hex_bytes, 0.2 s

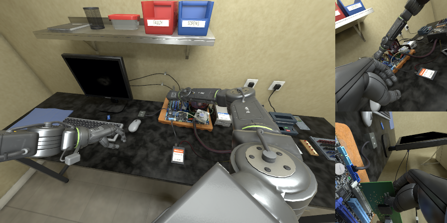R 24 532 675, -4 76 65, -98 -17 13, 0, tips 12 35 103, 20 42 105, 5 43 105, -8 36 47, -18 35 43. L -183 395 235, 34 94 3, -56 23 -79, 17, tips 13 -25 104, 20 -54 105, 6 -55 105, -8 -34 56, -18 -33 50. Camera 644, 0 70 72, 100 0 0

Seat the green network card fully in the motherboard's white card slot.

8077FD8037FE7E9804FFF800800800800800800800800800800800800800800800800800800800800800CB3800800800800800800800800800800800800800800800
